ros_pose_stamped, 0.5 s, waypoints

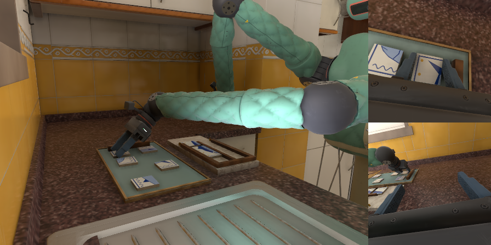R 586 -508 1039, 99 12 -1, 12 -99 7, 110. L 991 -252 934, 73 3 -68, 4 -100 0, 54. Camera 1121 553 1189, -41 -89 -20, -91 42 0
right_pose: {position: {x: 0.5862, y: -0.5075, z: 1.0394}, orientation: {x: -0.708, y: -0.068, z: -0.703, w: 0.016}}
right_gripper: {position: 0.1100}
left_pose: {position: {x: 0.9909, y: -0.2523, z: 0.9341}, orientation: {x: -0.917, y: -0.020, z: -0.398, w: 0.007}}
left_gripper: {position: 0.0537}

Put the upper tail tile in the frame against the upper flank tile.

right_pose: {position: {x: 0.5862, y: -0.5074, z: 1.0395}, orientation: {x: -0.708, y: -0.069, z: -0.703, w: 0.016}}
left_pose: {position: {x: 0.9719, y: -0.2557, z: 0.9734}, orientation: {x: -0.917, y: 0.032, z: -0.397, w: -0.016}}
left_gripper: {position: 0.0437}
